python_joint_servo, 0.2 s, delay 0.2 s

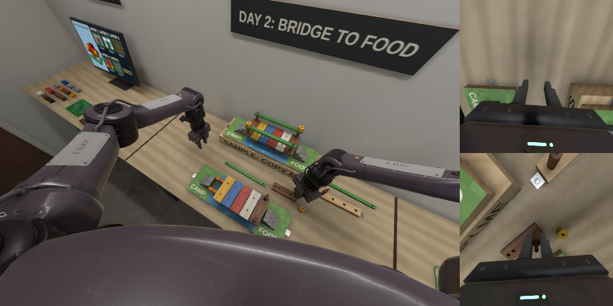R joints 79 54 -119 101 -53 -14 15, 401 -271 47, 1 0 -100, -87 -50 -1, 14. L joints 76 23 -100 49 -70 0 0, 598 221 91, 0 0 -100, 90 -44 0, 33. Torso joints 847. Base. Head 8 56. Camera 127 9 746, 55 8 -83, 13 -99 0
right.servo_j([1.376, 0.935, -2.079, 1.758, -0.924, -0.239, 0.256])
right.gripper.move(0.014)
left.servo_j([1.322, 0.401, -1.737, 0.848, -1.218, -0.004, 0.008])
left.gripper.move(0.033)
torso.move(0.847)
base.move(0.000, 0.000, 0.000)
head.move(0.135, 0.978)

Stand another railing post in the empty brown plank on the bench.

right.servo_j([1.343, 0.910, -2.082, 1.714, -0.893, -0.239, 0.240])
right.gripper.move(0.000)
left.servo_j([1.321, 0.392, -1.739, 0.831, -1.218, 0.001, 0.002])
